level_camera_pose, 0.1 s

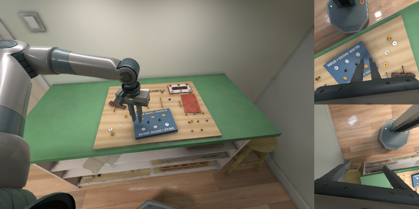R 543 224 99, 0 100 0, -98 0 22, 128. L -98 474 382, 0 100 0, -98 0 19, 20. Base. Head 12 44. Camera 543, 0 70 71, 100 0 0
R636556275500600500402500522128 L476619346500600500402500519020 B500500500 E500500

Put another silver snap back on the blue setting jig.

L460619343500600500401500516020
